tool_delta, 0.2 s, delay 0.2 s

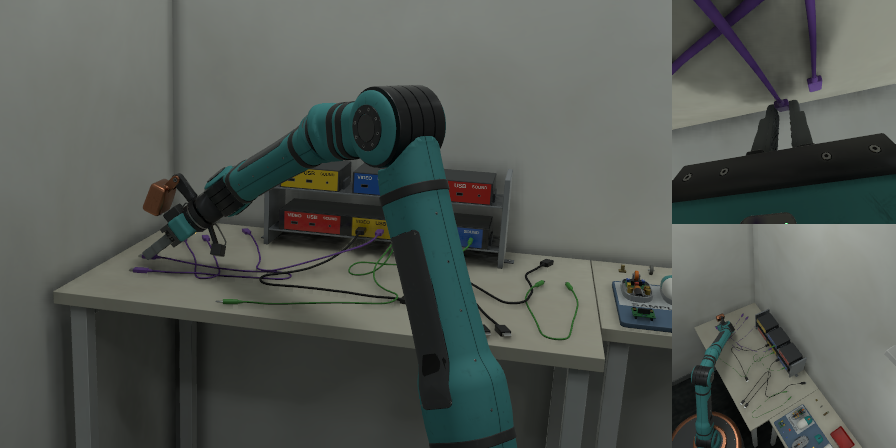R -367 531 1767, -75 64 16, -21 -1 -98, 15. Camera 565, 1 25 97, 100 -4 0

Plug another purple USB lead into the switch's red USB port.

R497469430540499533485
